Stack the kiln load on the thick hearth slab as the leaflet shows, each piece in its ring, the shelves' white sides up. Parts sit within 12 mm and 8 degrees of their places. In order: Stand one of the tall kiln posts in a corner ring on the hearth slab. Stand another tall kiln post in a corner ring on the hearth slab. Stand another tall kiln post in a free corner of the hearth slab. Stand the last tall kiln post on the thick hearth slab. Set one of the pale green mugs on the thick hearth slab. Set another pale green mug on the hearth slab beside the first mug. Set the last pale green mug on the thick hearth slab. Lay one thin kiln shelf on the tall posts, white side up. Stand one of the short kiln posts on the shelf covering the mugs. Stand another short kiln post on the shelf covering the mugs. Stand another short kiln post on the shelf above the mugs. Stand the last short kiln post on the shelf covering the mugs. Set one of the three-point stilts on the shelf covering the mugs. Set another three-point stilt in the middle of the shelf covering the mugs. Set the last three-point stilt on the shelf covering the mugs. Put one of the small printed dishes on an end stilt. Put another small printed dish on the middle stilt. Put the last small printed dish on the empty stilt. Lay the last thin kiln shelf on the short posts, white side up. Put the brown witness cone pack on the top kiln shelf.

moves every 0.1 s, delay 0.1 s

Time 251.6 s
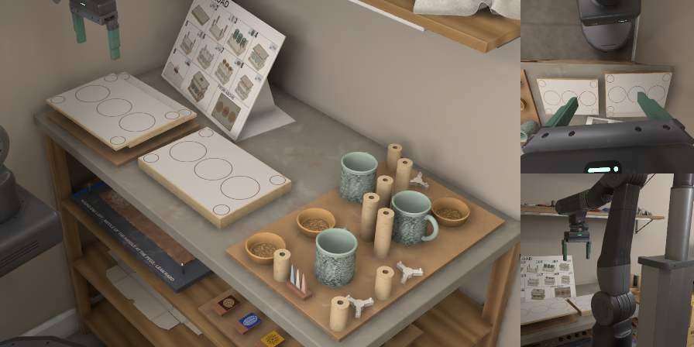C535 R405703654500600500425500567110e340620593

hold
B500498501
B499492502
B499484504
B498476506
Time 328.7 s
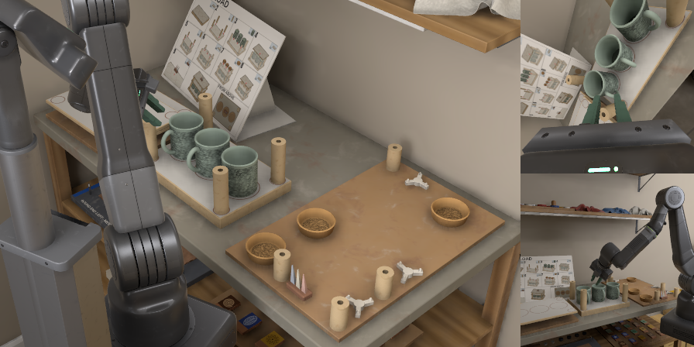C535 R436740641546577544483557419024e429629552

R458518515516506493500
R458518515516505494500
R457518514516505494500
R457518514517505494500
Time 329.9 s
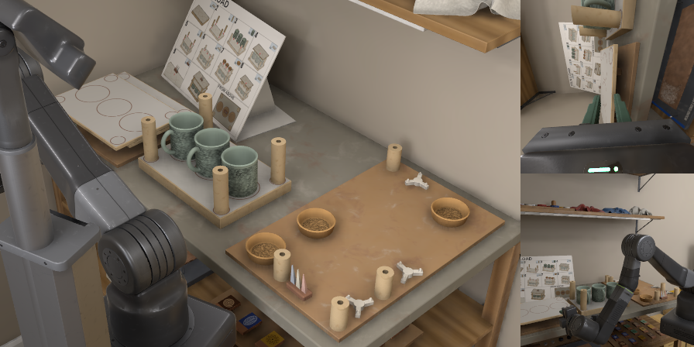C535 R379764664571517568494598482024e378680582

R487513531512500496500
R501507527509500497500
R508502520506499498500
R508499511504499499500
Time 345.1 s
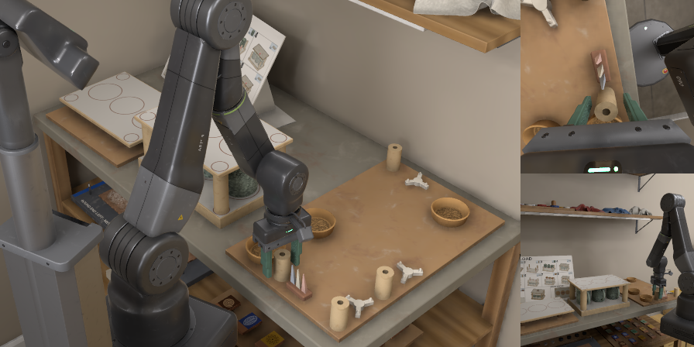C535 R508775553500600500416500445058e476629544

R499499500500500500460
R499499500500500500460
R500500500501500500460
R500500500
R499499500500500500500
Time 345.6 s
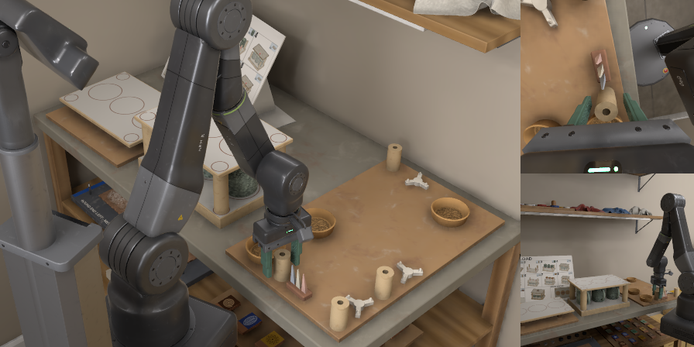C535 R508775553500600501416500445054e477629544

R499499500500500500460
R499500500500500500490
R500500499500500500490
R500498500500500500490
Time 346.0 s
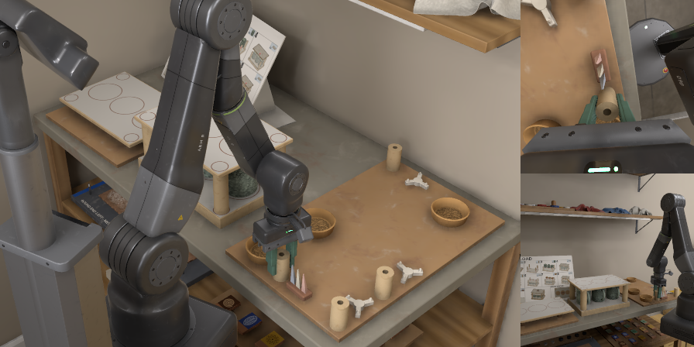C535 R508775553500600500416500445033e477629544

R500488500
R499476501
R497464504500501500500
R495455510
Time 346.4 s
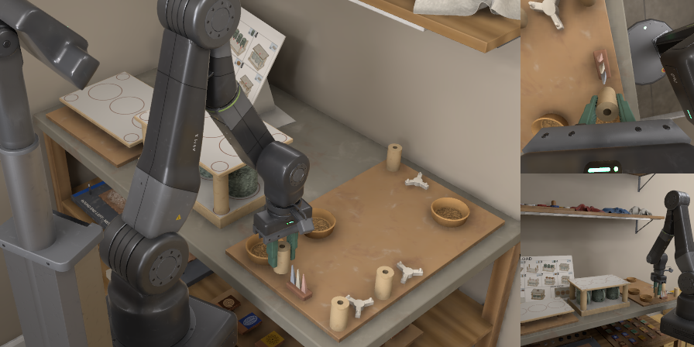C535 R508768554500600500416500446033e472627539

R492453518500501500500
R490457526
R488463534500501500500
R486469539
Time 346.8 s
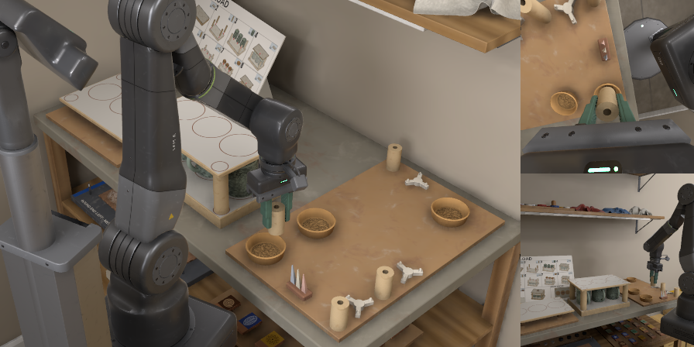C535 R504748563500600500415501447033e456621525

R484475543500501501500
R484480545500501501500
R483485547
R483488548501501500500
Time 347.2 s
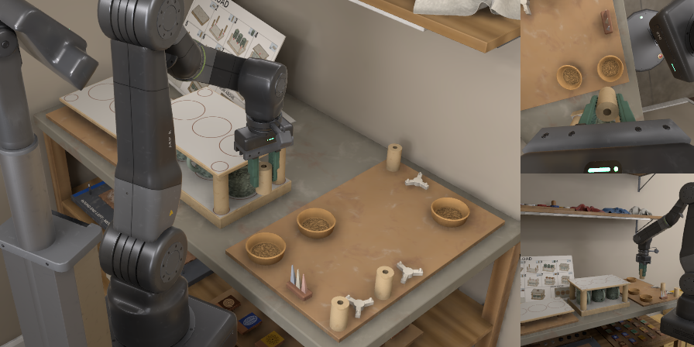C535 R497738581500600500414500448033e452621525

R482491549501502500500
R482494549
R482496549500501501500
R483497550
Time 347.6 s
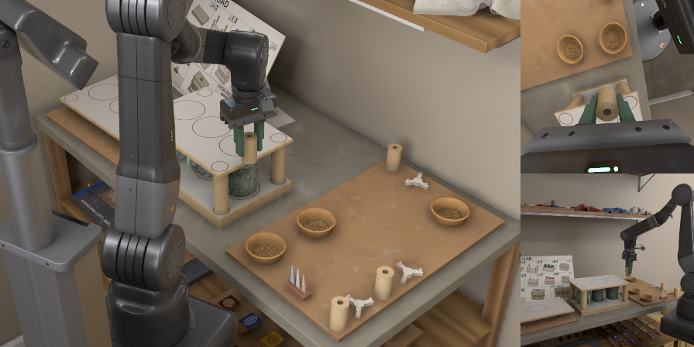C535 R489734603500600500413500450033e453623534

R483497550500501500500
R482497549501502500500
R482497548
R482497548
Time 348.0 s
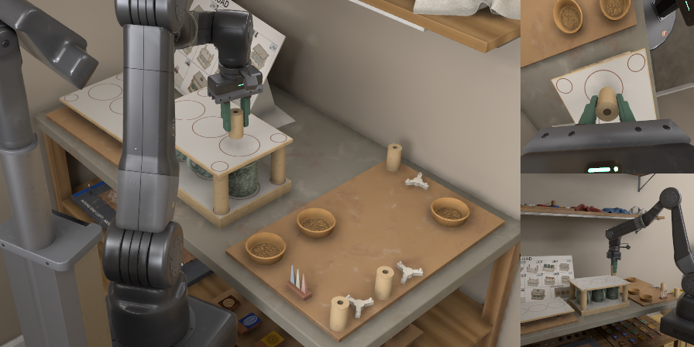C535 R482733625500600500412500452033e453627549

R483497548500501500500
R483497548
R482497548501501500500
R482497548501501500500
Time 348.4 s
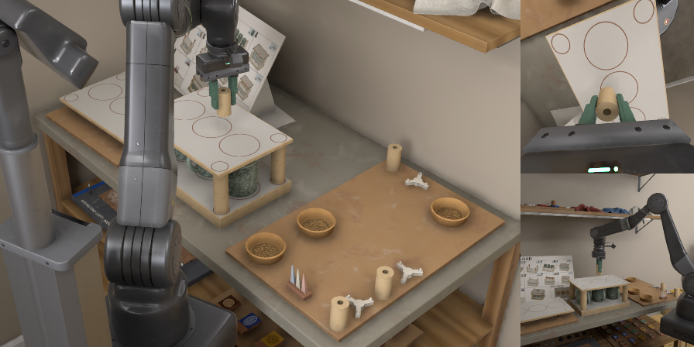C535 R474732646500600499412500453033e451633564

R482498548
R483500548500501500500
R483501546
R484503543501501501500
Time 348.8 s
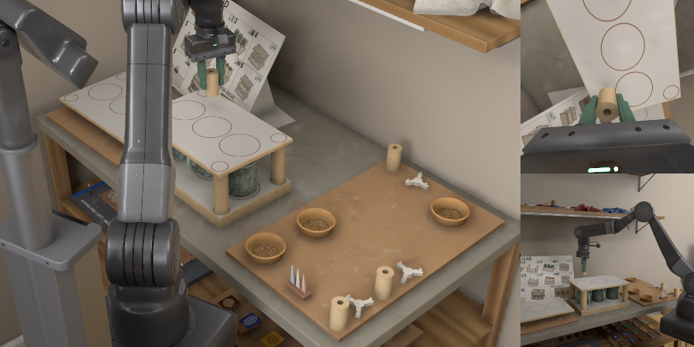C535 R466732668501600499411500454033e448644580

R488505532
R493507520501501500500
R497504508
hold
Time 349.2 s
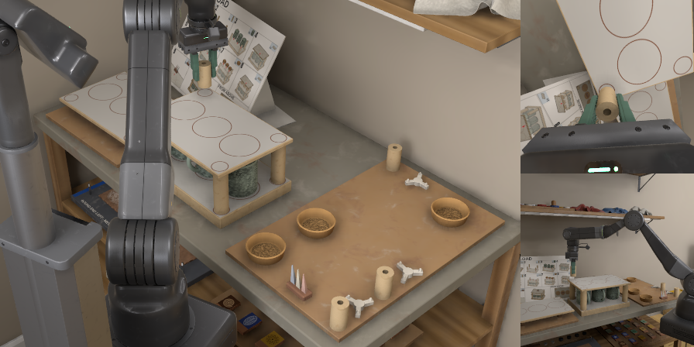C535 R461735681500600500411500455033e446654591

hold
hold
R501499499
R501503499
R502509499
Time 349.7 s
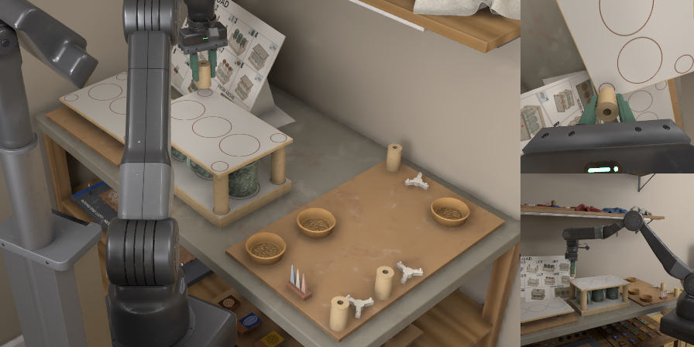C535 R461735681500600500411500455033e446655592

R502512499
R501510499
R501506499500500500514
R500502499
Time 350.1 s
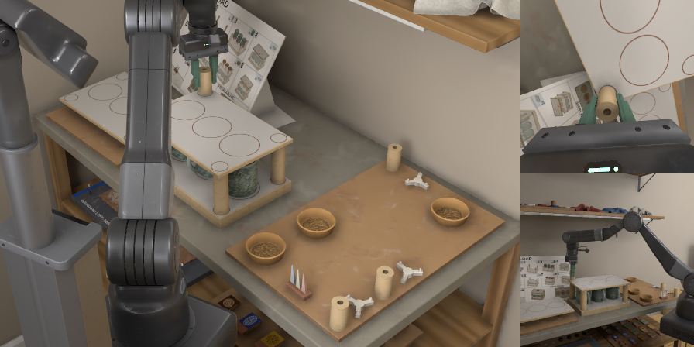C535 R461739681500600500411500455033e446656593

R500500499
hold
hold
hold
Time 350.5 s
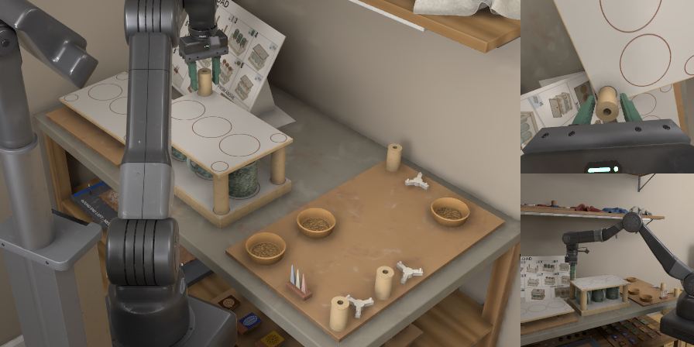C535 R461740681500600500411500455047e446657593

hold
hold
hold
R501499498
R502498497
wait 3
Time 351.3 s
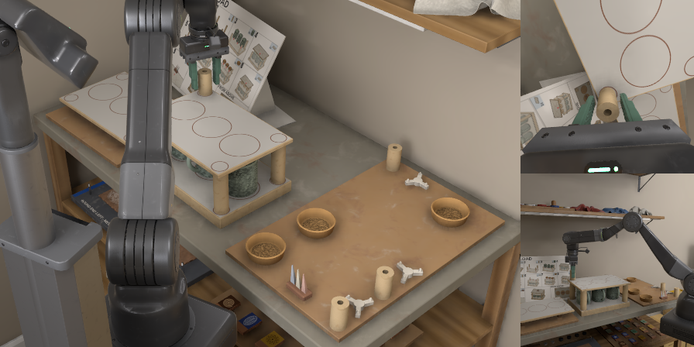C535 R462740681500600500411500455047e446656593

R500487499
R501475498500500500511
R504468497500502500500
R509469496500504500500
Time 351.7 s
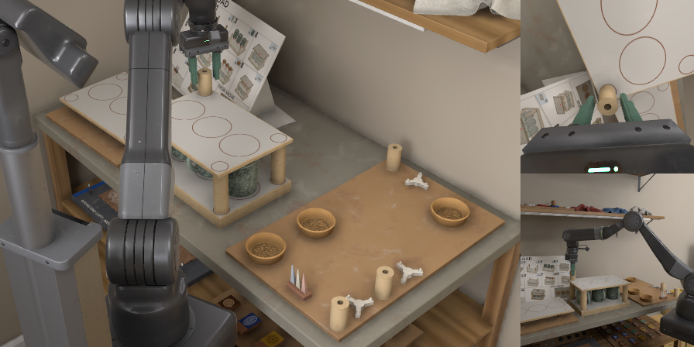C535 R462735681500600500411500455047e446655592

R524479493500507500500
R538491489500510500500
R548501486500512501500
R552506485500514500500
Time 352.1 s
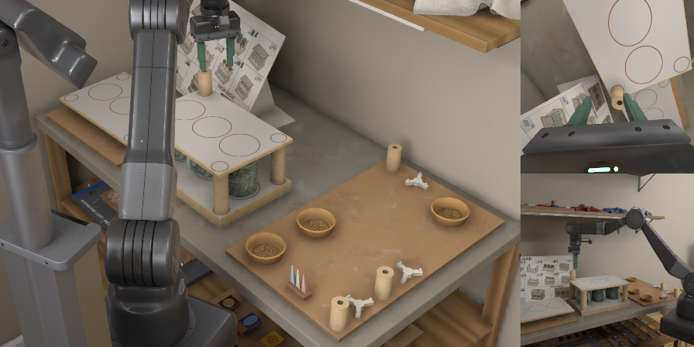C535 R472726679500600500406500465058e450653590

R553509485500515500500
R552511485500515500500
R552512485500515500500
R552513484500515499500
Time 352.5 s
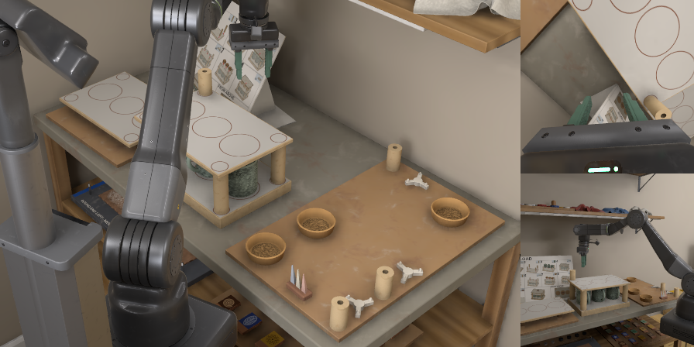C535 R494730673499600500401499486058e461653588

R552513484500516499500
R551514485500516500500
R551514486500516500500
R551514485500516499500
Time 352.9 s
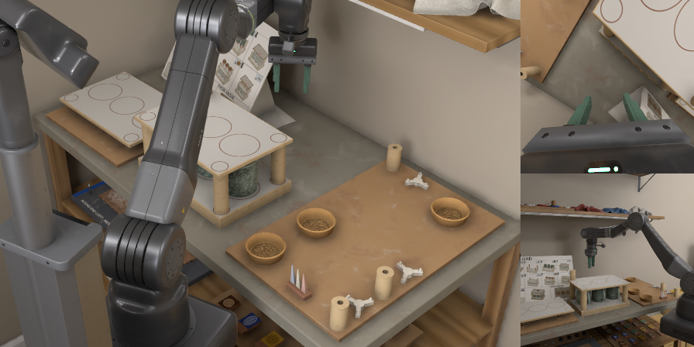C535 R517736667499600500400499510058e473656588

R551514485500516499500
R551515485501515500500
R551515486501515500500
R550515486500516499500
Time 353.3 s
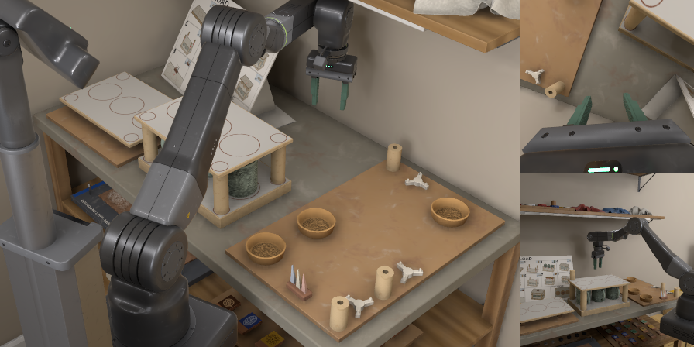C535 R540743661499600500406500533058e485662589

R550516485500515499500
R549517486500514500500
R548519486500514500500
R544520487500513499500
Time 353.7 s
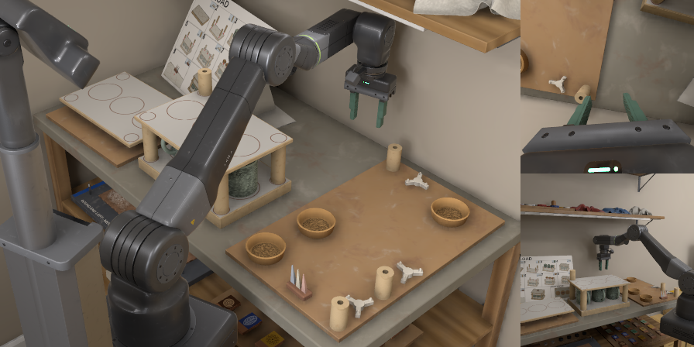C535 R562750655500600500416500554058e499674589

R533517490500510499500
R520514494500506500500
R508508497500503500500
R501502499
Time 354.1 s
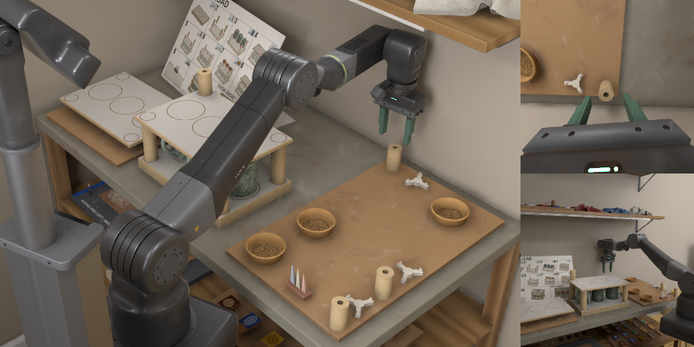C535 R577758651500600500425500566058e508686590

hold
hold
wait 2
R498499500
R497499500
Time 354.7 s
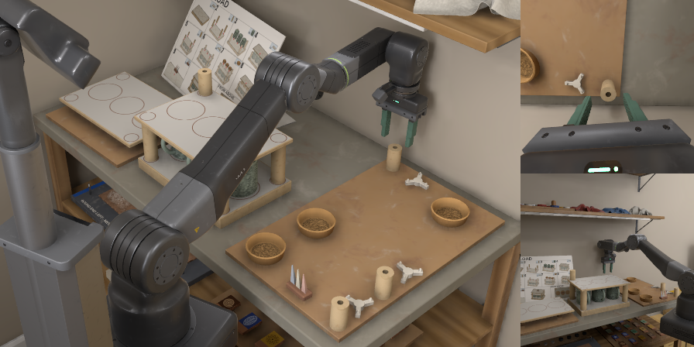C535 R578759650500600500426500567058e509687590

hold
hold
hold
R498509500
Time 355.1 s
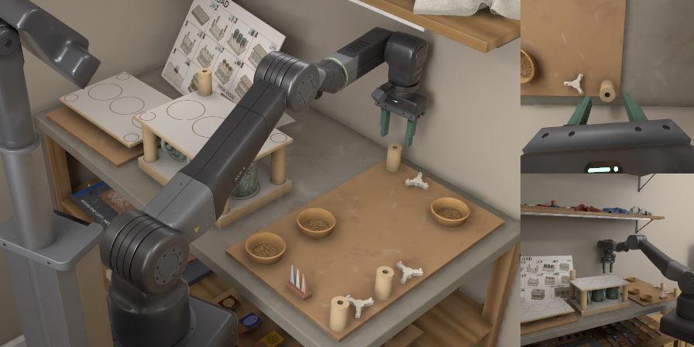C535 R577759651500600500426500567058e509687590

R498519500501500499500
R498528500
R499530500
R499525500
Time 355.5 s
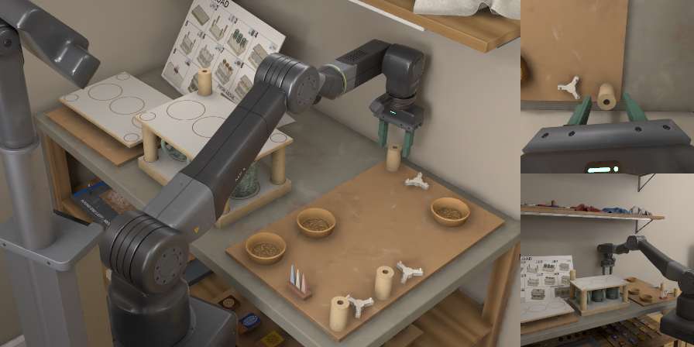C535 R577768651500600500426500567058e509688591

R499515499
R499506499
hold
hold
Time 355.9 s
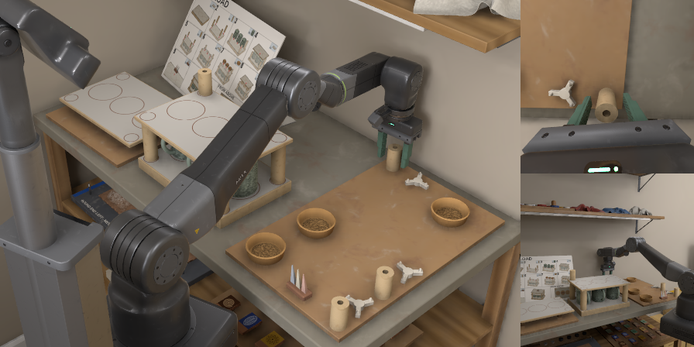C535 R577775651500600500425500567058e509691592

R499499499500500500460
R499499499500500500460
R499499499500500500460
R499499499500500500460
R499499500500500500467
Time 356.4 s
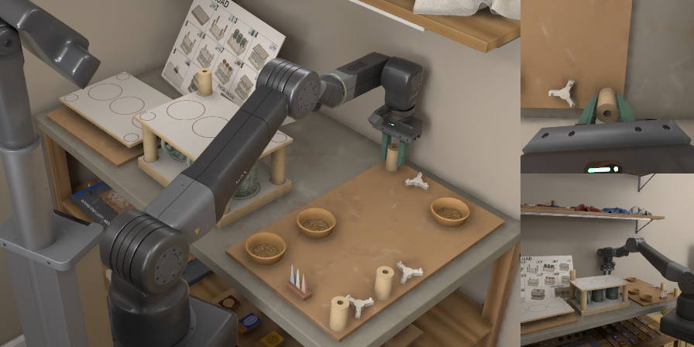C535 R577775651500600500426500567033e510691592

hold
R499497499
R498486499
R496473499
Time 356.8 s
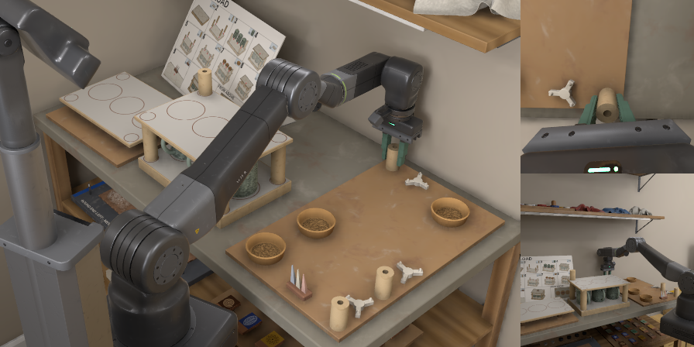C535 R577774651500600500426500567033e510691592

R489461500
R480453500500499500500
R469454499500498500500
R460459499
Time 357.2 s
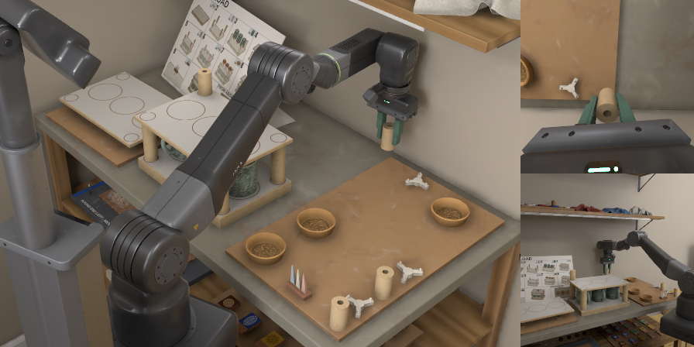C535 R571757651500600501425500566033e505681590

R453467500500499500500
R450473500500499500500
R448478500500498500500
R447481500
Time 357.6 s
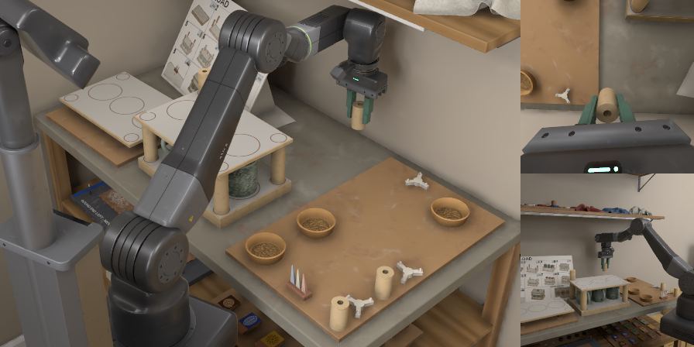C535 R554745651501600501424500565033e492663585

R445484500499499501500
R445486500499498501500
R445488500
R444490500500499500500
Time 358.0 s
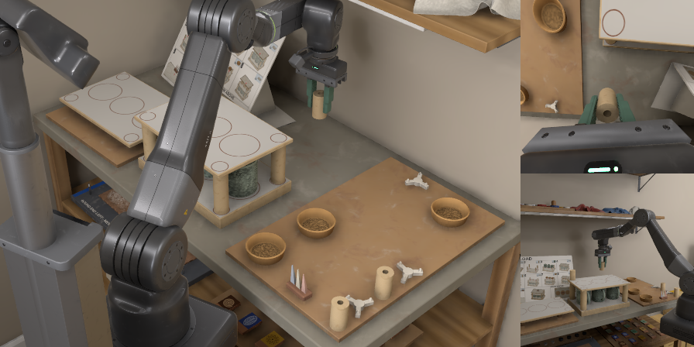C535 R527738651500600500422500562033e478650580

R444491500500498500500
R444491500
R445491500500498501500
R445491500
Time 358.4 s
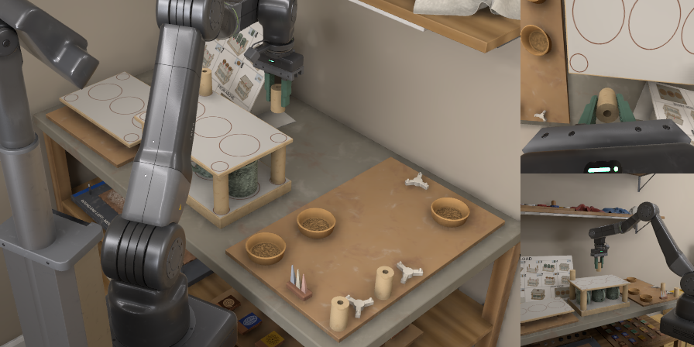C535 R503734652501600500421501561033e465642575

R445491499500499501500
R444491499500498500500
R445491500
R445492500500499501500
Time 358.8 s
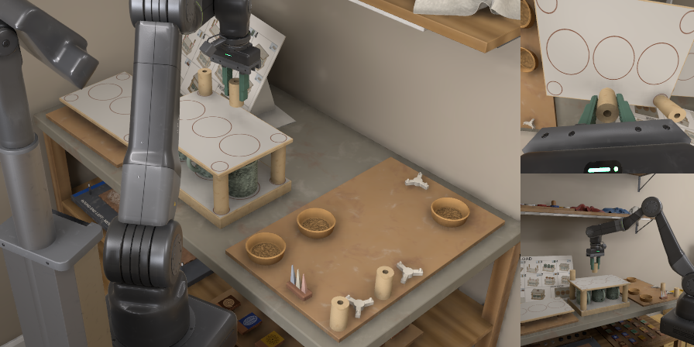C535 R479730652501600500419501559033e454637570

R445494499500498501500
R445494499
R444496499500499500500
R445499500500499500500
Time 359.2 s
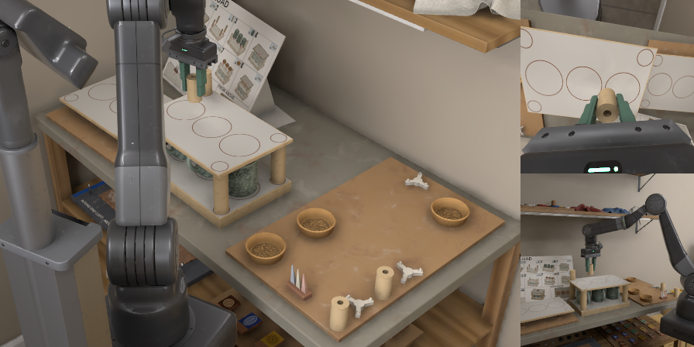C535 R454728652501600500418500557033e444635567

R446503500500498501500
R451508499
R465513499
R481515499
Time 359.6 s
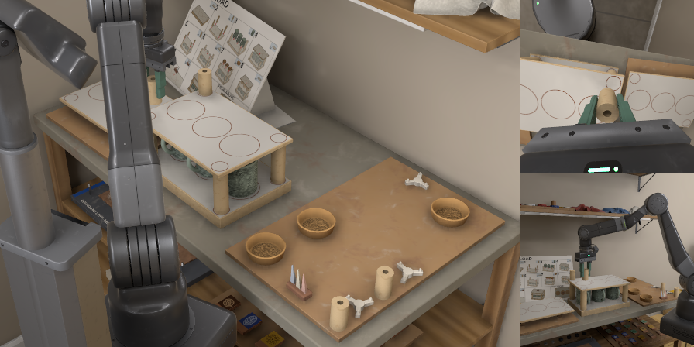C535 R432731652500600500417500555033e435636567

R493509499
R499502498500499500500
hold
hold
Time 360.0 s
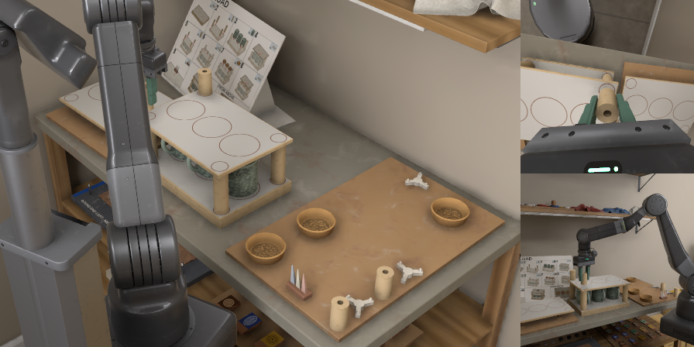C535 R429734652500600500416500555033e433637568

hold
hold
R501499499
R502499498
R502499498
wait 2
R500506498
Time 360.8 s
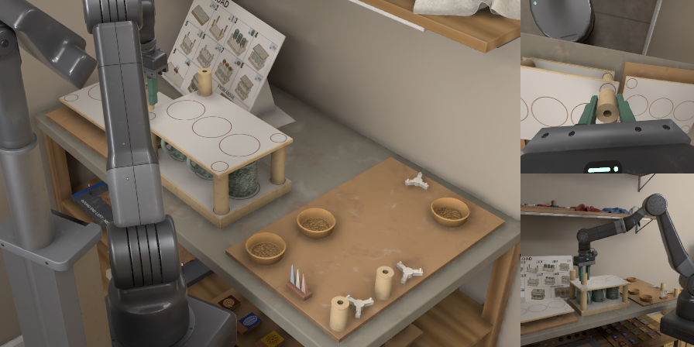C535 R429735652500600500416500555033e433637568

R500513498501501500500
R500513499
R500508499501500500514
R501504498
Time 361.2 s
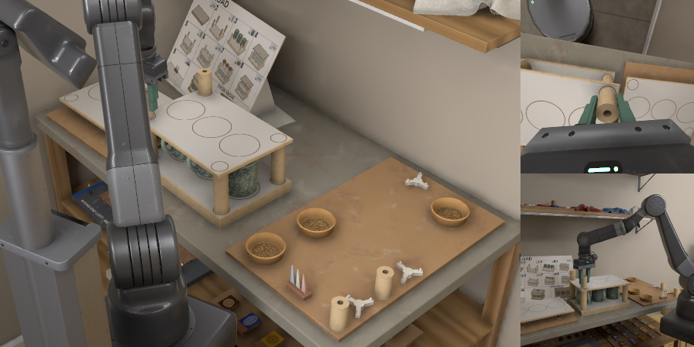C535 R429739652500600500417500556033e432638570

hold
hold
R500499499
hold
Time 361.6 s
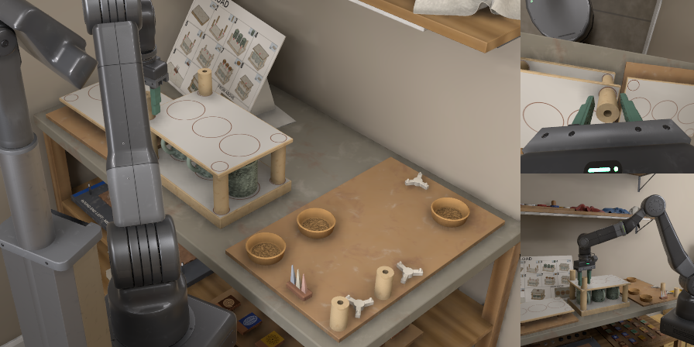C535 R429740652500600501417500555047e432638570

hold
hold
R501488498
R501475498500500501511
R502465497
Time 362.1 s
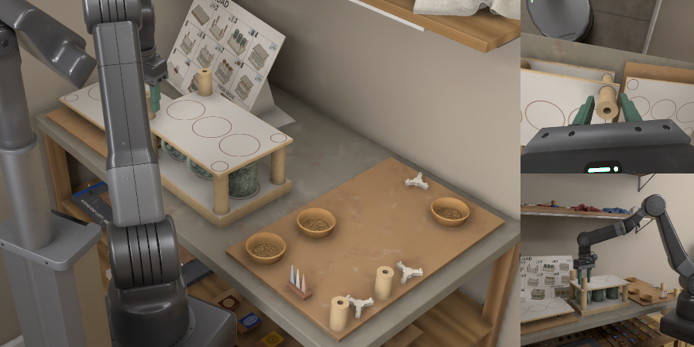C535 R429737652500600501417500555047e432637569

R506462494
R516468485
R527478476500499500500
R535488469
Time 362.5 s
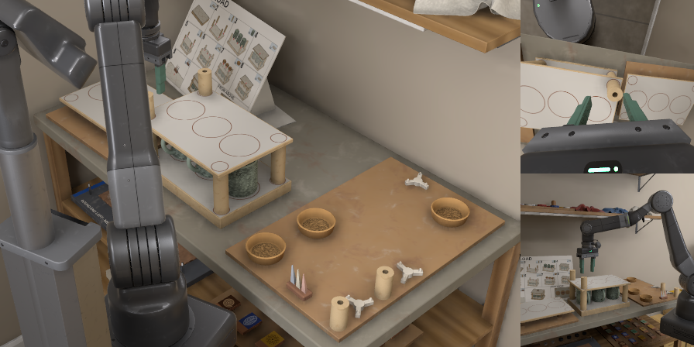C535 R434723648499600501417499555058e435633562

R539496466
R540502464499499499500
R540505464
R539507465500499500500
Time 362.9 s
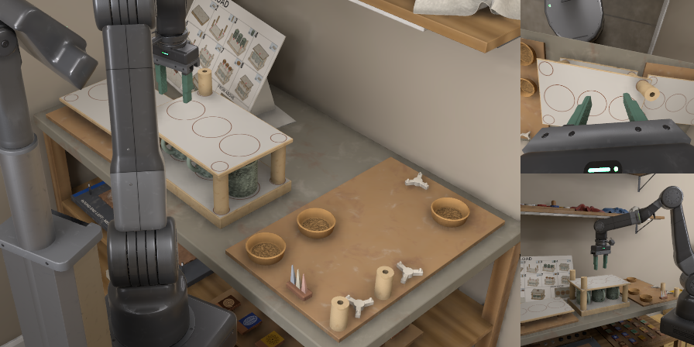C535 R451722634500600500416500554058e442627550

R540508465500499500500
R540509464
R539510465500499499500
R539511465
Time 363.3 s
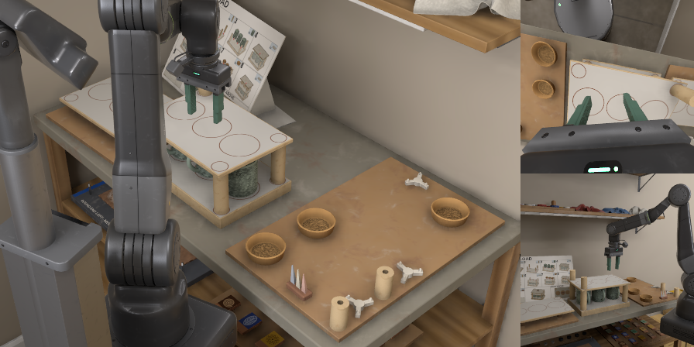C535 R468726618499600500415499553058e447624541

R539512465500499499500
R539512466500499500500
R538511466500499500500
R538511466499499499500
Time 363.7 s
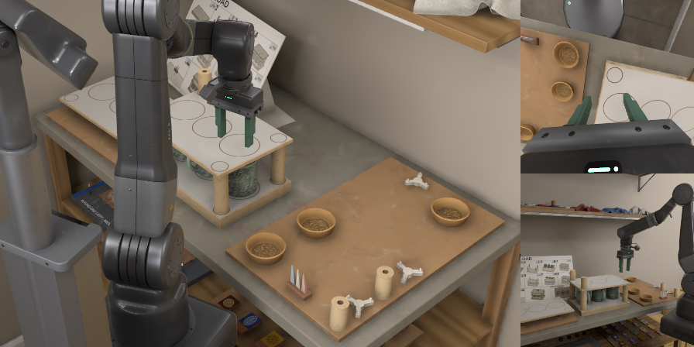C535 R485732604499600501414499551058e451622534

R539511466499499499500
R539512466500499499500
R539512466500499499500
R539511465
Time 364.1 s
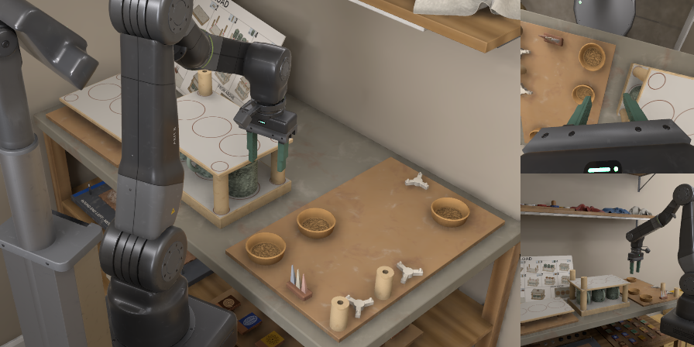C535 R502737589500600501413499550058e455622532

R539511466500499499500
R539512466500498499500
R539512466
R539512467499499500500
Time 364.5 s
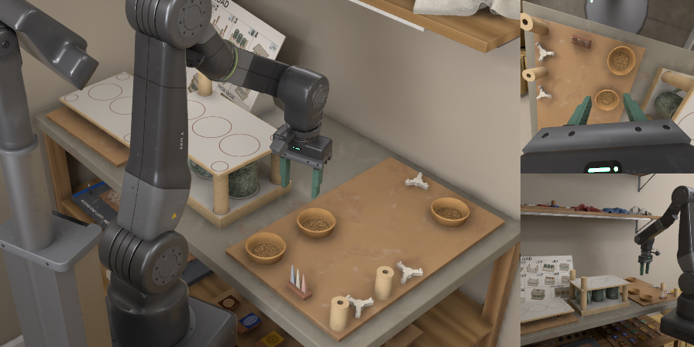C535 R519742574500600501412499548058e461623532

R539512467
R539513467499499499500
R539513467
R538514467500499499500
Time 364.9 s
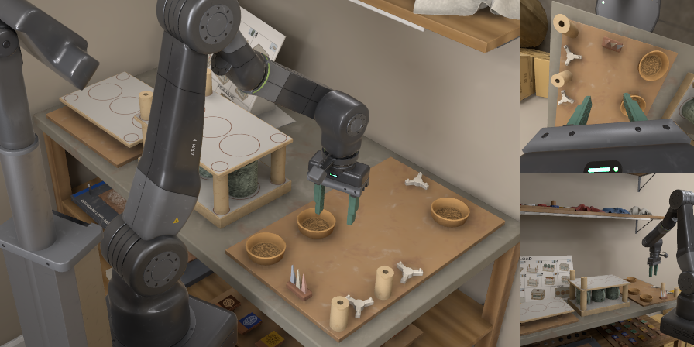C535 R536748559500600500412500547058e472625533

R538514467
R537515468499499500500
R534516471
R525516479
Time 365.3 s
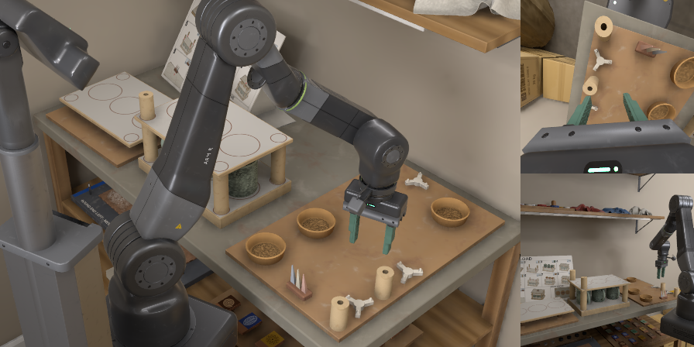C535 R553754545499600500411499546058e486630532

R515513487500500499500
R506507494
R501502498
hold
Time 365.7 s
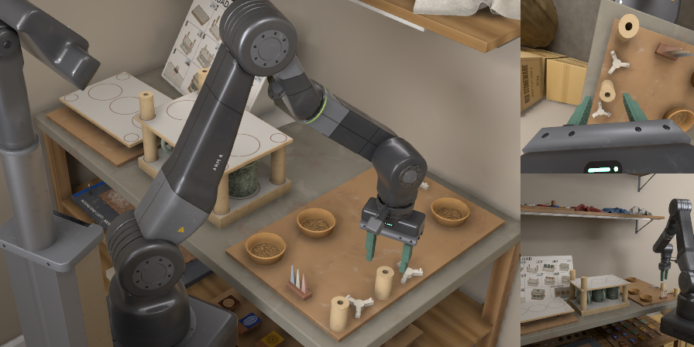C535 R559759540499600500411499546058e495634532

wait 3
R498499502
R497499502
hold
hold
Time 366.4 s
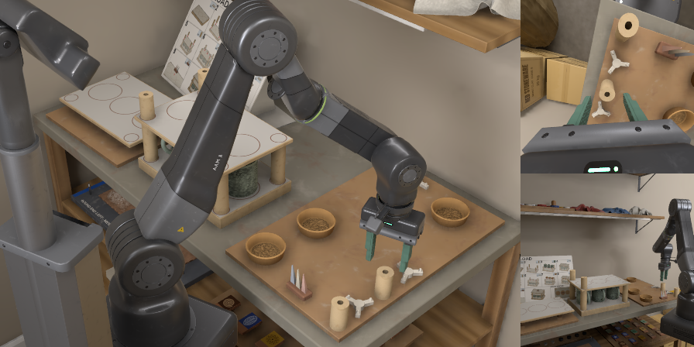C535 R558759541500600500411500546058e495634532

R498509500
R498520500
R498528500
R499531500
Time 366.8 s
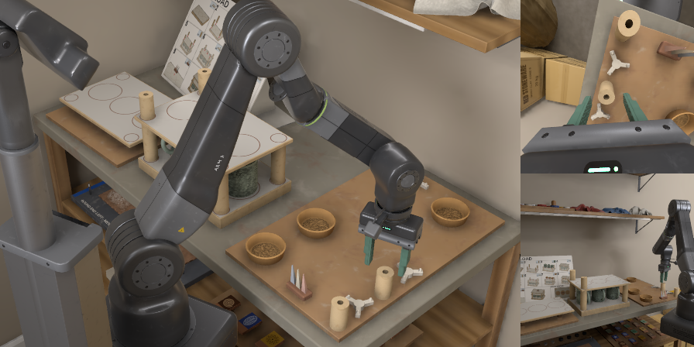C535 R558763541500600500411500546058e497635533

R499525500
R499516500
R498506500500499499500
R498501500
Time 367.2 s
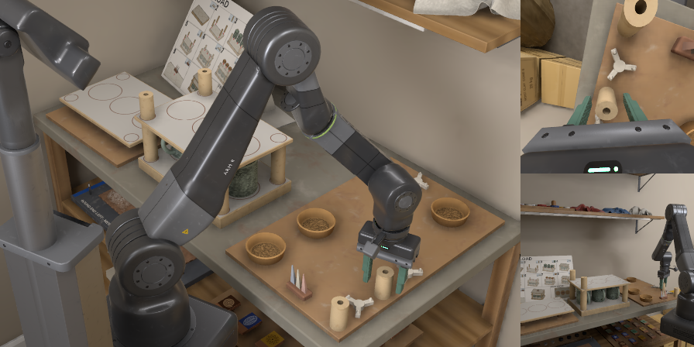C535 R558774541500600500411500546058e504640536

hold
R499499500500500500460
R499499500500500500460
R499500500500500500460
hold
